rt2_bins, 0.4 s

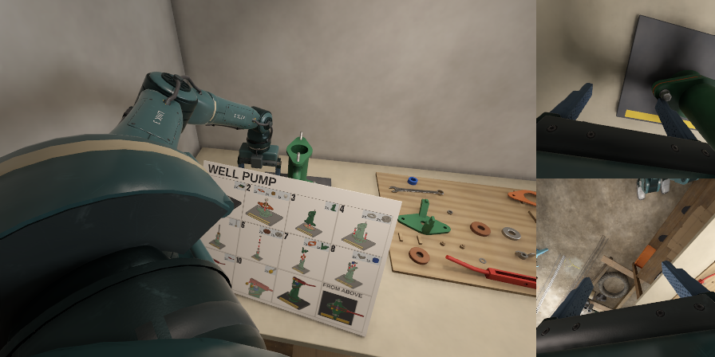R 356 -383 429, 0 0 -100, 0 100 0, 110. L 428 602 77, 0 0 -100, 70 -71 0, 100. Base. Head 54 40. Camera 78 69 616, 45 62 -64, 81 -58 0

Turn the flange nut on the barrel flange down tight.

0 128 128 128 128 128 128 0 142 142 128 128 128 128 23 128 128 128 128 128
